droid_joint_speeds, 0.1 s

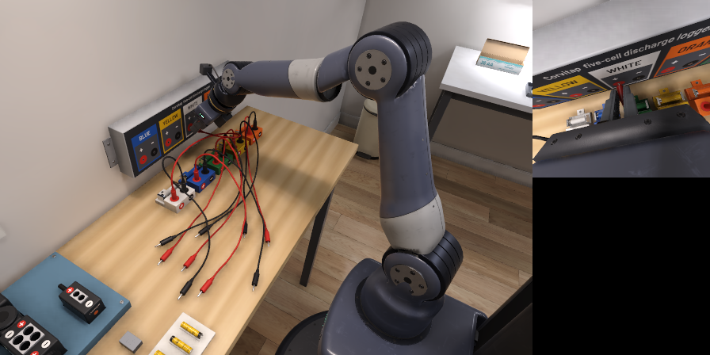R joints 12 33 76 14 35 158, 668 -96 122, 61 1 -79, 3 -100 1, 10. Torso joints 361. Base. Camera 146 486 625, 35 -67 -66, -86 -51 7

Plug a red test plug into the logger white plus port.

[-0.01, 0.09, -0.12, -0.02, 0.03, 0.03, 1.00, 0.000, 0.000, 0.000, 0.00]
